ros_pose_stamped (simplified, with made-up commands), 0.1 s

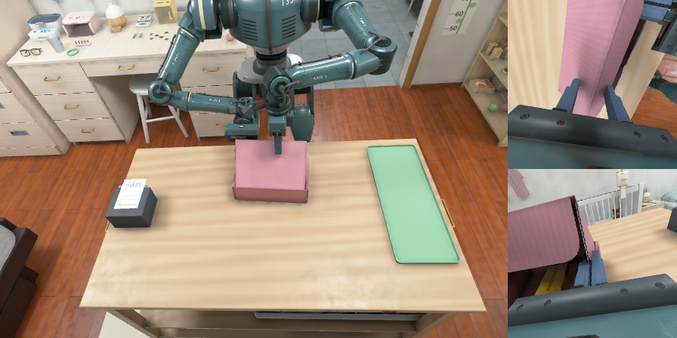R 472 -114 102, 98 -7 -17, -7 -100 1, 2. L 492 17 173, 15 -1 -99, -99 6 -15, 43. Base. Camera 1147 20 867, -63 -8 -77, -3 100 -9
right_pose: {position: {x: 0.4725, y: -0.1142, z: 0.1025}, orientation: {x: 0.763, y: -0.023, z: 0.645, w: 0.027}}
right_gripper: {position: 0.0020}
left_pose: {position: {x: 0.4917, y: 0.0174, z: 0.1729}, orientation: {x: -0.684, y: 0.725, z: -0.053, w: 0.051}}
left_gripper: {position: 0.0428}
base: {forward: 0.0000, left: 0.0000, turn_left: 0.000}

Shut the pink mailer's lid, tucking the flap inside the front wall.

right_pose: {position: {x: 0.4727, y: -0.1137, z: 0.1009}, orientation: {x: 0.768, y: -0.023, z: 0.639, w: 0.023}}
right_gripper: {position: 0.0000}
left_pose: {position: {x: 0.4934, y: 0.0174, z: 0.1701}, orientation: {x: -0.685, y: 0.725, z: -0.055, w: 0.054}}
left_gripper: {position: 0.0424}
